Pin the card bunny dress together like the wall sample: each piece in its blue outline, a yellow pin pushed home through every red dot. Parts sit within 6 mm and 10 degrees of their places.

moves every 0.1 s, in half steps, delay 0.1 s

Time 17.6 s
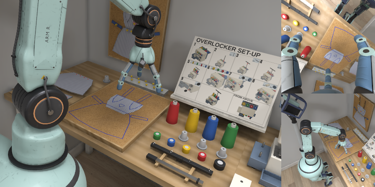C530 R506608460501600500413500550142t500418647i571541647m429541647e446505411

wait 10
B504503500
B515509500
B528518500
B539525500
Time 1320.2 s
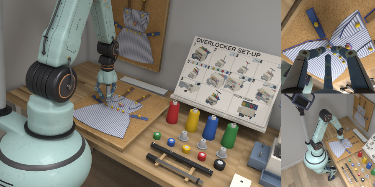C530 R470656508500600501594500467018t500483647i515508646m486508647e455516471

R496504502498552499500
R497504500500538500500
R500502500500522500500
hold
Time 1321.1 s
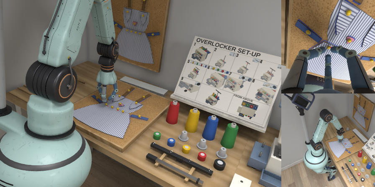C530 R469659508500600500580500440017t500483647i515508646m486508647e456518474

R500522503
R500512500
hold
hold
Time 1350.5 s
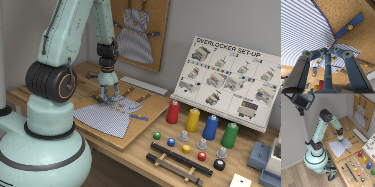C530 R472661507504600500552498585004t500490646i509505646m491505646e457519475

hold
Ri490494494
R499504502
hold
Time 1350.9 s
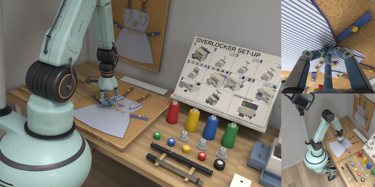C530 R472663507504600500552498585004t500490646i509505646m491505646e457520476

hold
R500502500
R502500501t500506497i493495496m509496496
R502498501499500502500t500502499i497498499m503499499
R499494502499500504500t500499500i501501500m499501500
R499490502501500506500t500497500i502502500m497502500
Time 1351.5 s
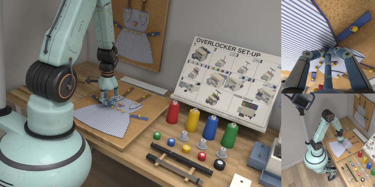C530 R472663507503600500552499585006t500489646i509505646m490505646e457520476

R500490500501500506500t500497500i503502500
R500494500t500497500m498501500
Rt500498500i503501500m498501500
Rt500498500i502501500
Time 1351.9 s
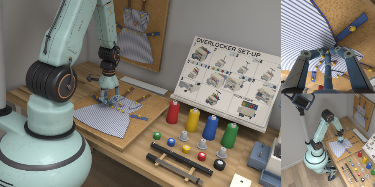C530 R472661507500600500552500585012t500486646i512507646m488507646e458519475

hold
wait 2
R502500501t500504501i497498501m504498501
hold
R502500501t500504500i496498500m504498500
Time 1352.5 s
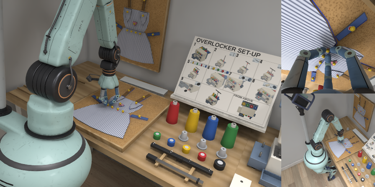C530 R472661507500600500552500585010t500487647i512507647m489506647e458519475

Rt500506500i495497500m505497500
R500504500t500506500i495497500m505497500
R500510500i495497500m505497500
R500510500t500501499i498499499m502499499
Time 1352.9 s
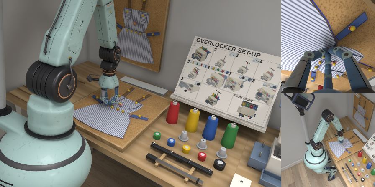C530 R472662507500600500552500585001t500492647i508504648m493504648e458520475

R500512500t500506497i492496495m508495495
R500514500i493496495
R500514500t500505497
hold
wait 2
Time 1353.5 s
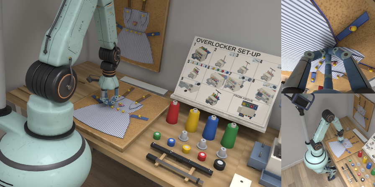C530 R472663507500600500552500585000t500493646i507503646m493504646e458520476

R500504500t500504498i495497497m505497497
R502494501t500501499i498499499m502499499
R508480496500498500500t500499500i501501500m499501500
R516468492500490500500t500494500i505504500m495503500
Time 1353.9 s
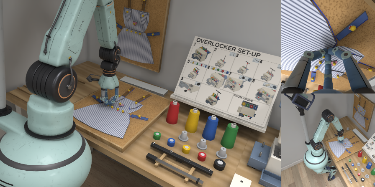C530 R473660507500600500552500586000t500492646i507503646m493504647e458519474

R521474489500470500500t500492501i508505501m493504500
R525484487500450500500t500493501
R525494487500438500500t500495501
R523500487500436500500
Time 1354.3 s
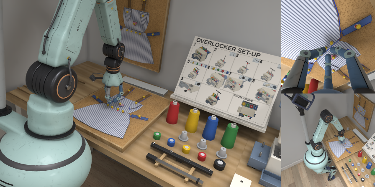C530 R478656504500600500521500598016t500484647i514508647m487508647e458516469

R520502487500436500500
R519502489500436500500m499500500
R520502490500436500500
R520502490500440500500
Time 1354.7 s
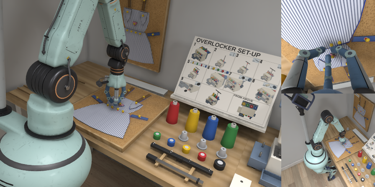C530 R482657502500600500473500596018t500483647i515508647m486508647e460517469

R517502491500450500500
R510502493498462499500
R505502496498480499500
R501500498500494500500
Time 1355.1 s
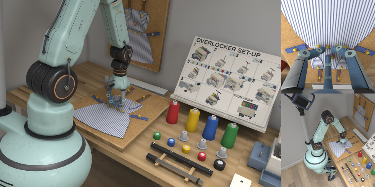C530 R485657500500600500447500585018t500483647i515508647m485508647e461517468

hold
R500500500
hold
hold
R500510500t500501500
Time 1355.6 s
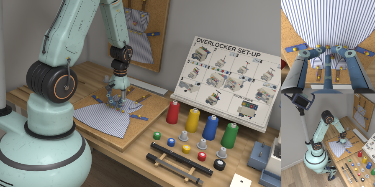C530 R485657500500600500447500585018t500483647i515508647m485508647e461517468

R500520497
R501524496
R500522497
hold
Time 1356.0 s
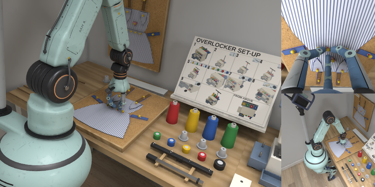C530 R485662500500600500447500585017t500484647i515508647m485508647e464519472

R500504500
hold
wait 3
R500502500
R500504500
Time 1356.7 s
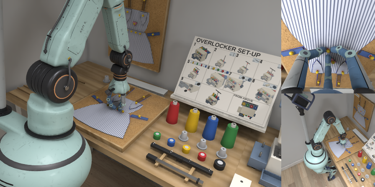C530 R485663500500600500447500585017t500484647i515508647m485508647e464520472

R500504500
R500504500
hold
R500504500
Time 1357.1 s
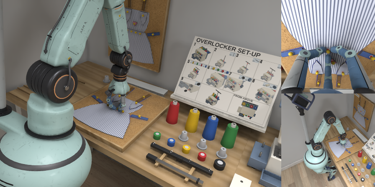C530 R485663500500600500447500585017t500484647i515508647m485508647e465520473

R500504500
R500504500
R500500500
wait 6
Rt500505500i495498500m505498500
hold
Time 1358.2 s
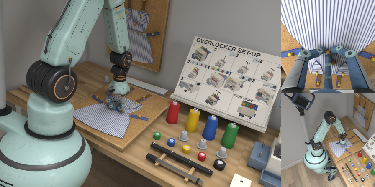C530 R485664500500600500447500585016t500485647i514508647m486508647e465520473

Rt500505500i495497500m505497500
Rt500505500i495497500m505497500
Rt500502499i499499499m501499499
Rt500504498i495497497m505497497
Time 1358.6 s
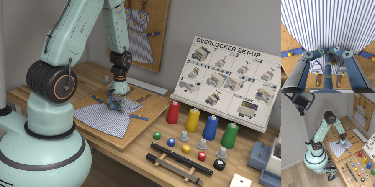C530 R485663500500600500447500585007t500489648i510506648m490506648e465520473

Rt500507496i491495494m509495494
Rt500507496i490494494m510494494
Ri491495495
Rm509495495
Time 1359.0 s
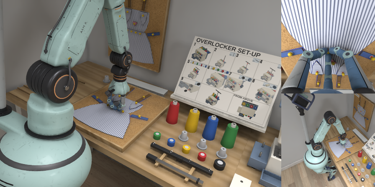C530 R485664500500600500447500585005t500490646i510505646m490506646e465521473

hold
hold
R500498500
R500492500
R503476502499496502500
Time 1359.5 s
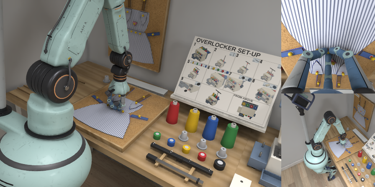C530 R485663500500600500447500585005t500490646i510505646m490506646e464520472

R507464508499492502500
R517470518500482500500
R524482528500470500500
R530488536500464500500
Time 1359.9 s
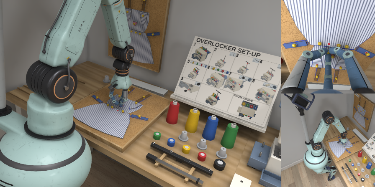C530 R488657503500600499436500577005t500490646i510505646m490506646e463518470

R532488534500464500500
R532488534502464501500
R532488534502464501500
R532488534500464500500
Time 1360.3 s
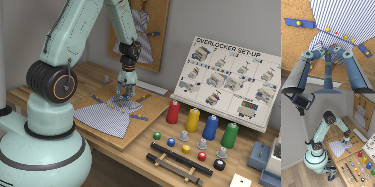C530 R495654511499600500417500556005t500490646i510505646m490506646e465520472

R532488534501462498500
R532488534501464498500
R532488534500464500500
R530488533500464500500
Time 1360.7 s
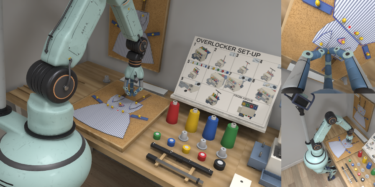C530 R502651519500600499405500531005t500490646i510505646m490506646e467522474

R529490535501464498500
R529490538504466495500
R529490538506466489500
R526492535508470483500
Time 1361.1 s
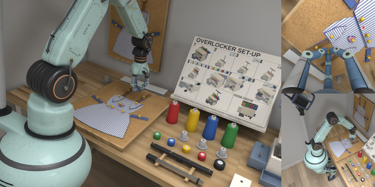C530 R508649527504600502400504505005t500490646i510505646m490506646e469525477

R524496534511474479500
R520498533512476474500
R517498531512480471500
R517498531512482469500
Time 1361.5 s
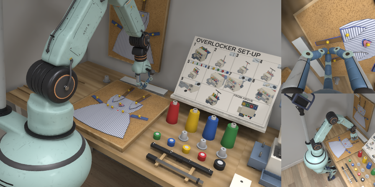C530 R514648534521597512403522488005t500490646i510505646m490506646e467524477

R517500531512482469500
R515502529511484473500
R515506527510486475500
R514506524508488473500
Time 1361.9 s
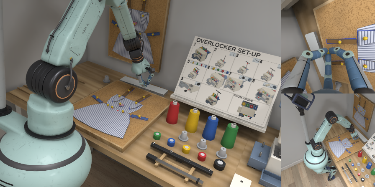C530 R517649541538590523412543479005t500490646i510505646m490506646e465525479

R513508523508490473500
R512508524508490473500
R515512527509490472500
R517514531510490467500
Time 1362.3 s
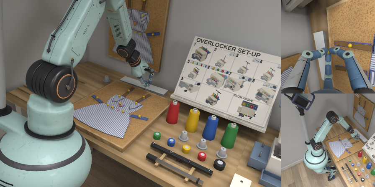C530 R520651546553579531424560475005t500490646i510505646m490506646e465528484

R517518533511490466500
R517522533512492464500
R516524532512492464500
R514524531512492464500
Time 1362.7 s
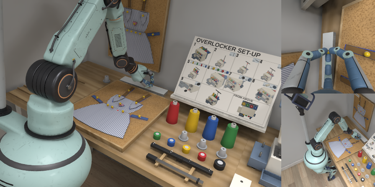C530 R524655553569561540444579477005t500490646i510505646m490506646e466538494

R515524529511494466500
R515526529510494465500
R514526524508496470500
R509524515506498479500i490496495
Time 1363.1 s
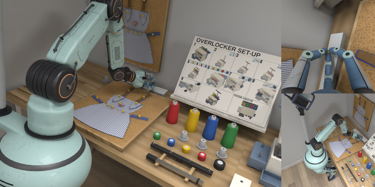C530 R528660560579539547465592481005t500490646i510505646m490506646e468553504

R504514508504498488500
hold
hold
R500502497
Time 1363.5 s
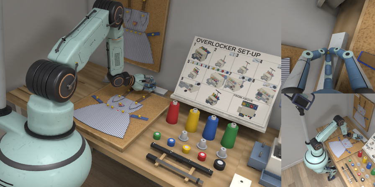C530 R528661561580534548470594482005t500490646i509506646m490506646e469557506

hold
R501502498
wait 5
R500502500
hold
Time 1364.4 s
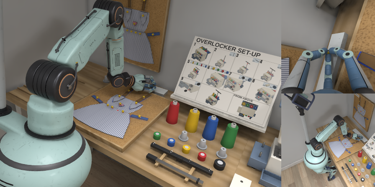C530 R529662560580534548470594482005t500490646i509506646m490506646e469557506

hold
R500502500
hold
R500500500
hold
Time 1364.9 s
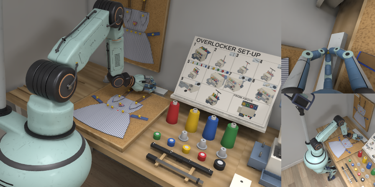C530 R529662560580534548470594482005t500490646i509506646m490506646e469557506

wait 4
R498500499
hold
hold
hold
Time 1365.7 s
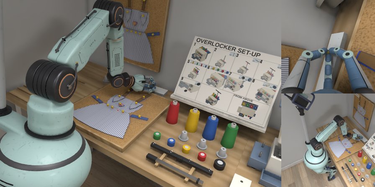C530 R528662560580534548470594482005t500490646i509506646m490506646e469557506

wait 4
R498502499
hold
hold
hold
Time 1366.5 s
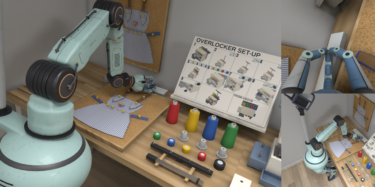C530 R528662560580534548470594482005t500490646i509506646m490506646e469558506

R502502501
Ri492495495m510496495
R500500500
hold
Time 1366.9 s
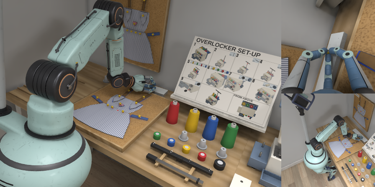C530 R528663560580534548470594482005t500490646i509505646m490506646e469558506

hold
hold
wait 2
R500500503
R500498503
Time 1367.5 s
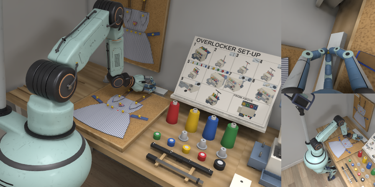C530 R528663560580534548470594482005t500490646i510505646m491506646e469558506

hold
hold
hold
Ri490496495m509495495
hold
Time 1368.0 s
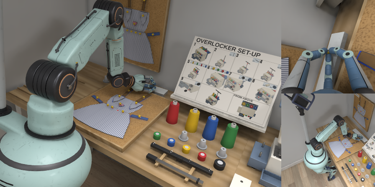C530 R528662561580534548470594482005t500490646i510505646m491506646e469558506

hold
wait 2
R500502500
hold
hold
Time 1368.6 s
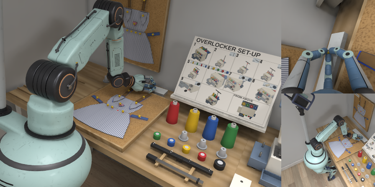C530 R528662561580534548470594482005t500490646i510505646m491506646e469558506

hold
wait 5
R502500501
hold
R502500501
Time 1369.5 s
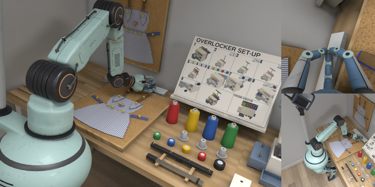C530 R529662561580534548470594482005t500490646i510505646m491506646e469558506

hold
hold
hold
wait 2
R501500498
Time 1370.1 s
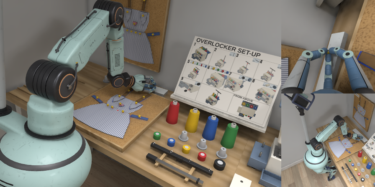C530 R529662561580534548470594482005t500490646i510505646m491506646e469558506

hold
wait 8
R500502500
hold
R500500500
